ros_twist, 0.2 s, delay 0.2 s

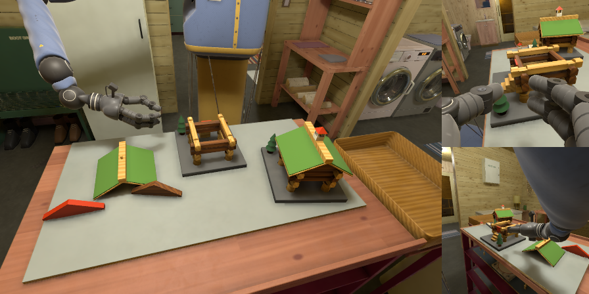R 596 -244 162, -15 96 -26, 98 11 -14, 32, tips 0 -27 176, 15 27 178, -15 27 178. Base. Camera 1296 -7 617, -76 1 -65, -2 100 5

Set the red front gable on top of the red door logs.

twist: {linear: {x: 0.168, y: -0.086, z: -0.006}, angular: {x: -0.68, y: -0.13, z: 0.17}}
gripper: {position: 0.032}
thumb: {thumb_x: 0.000, thumb_y: 0.000, thumb_z: 0.000}
index: {index_x: 0.000, index_y: 0.000, index_z: 0.000}
middle: {middle_x: 0.000, middle_y: 0.000, middle_z: 0.000}
cmd_vel: {linear: {x: 0.000, y: 0.000}, angular: {z: 0.00}}
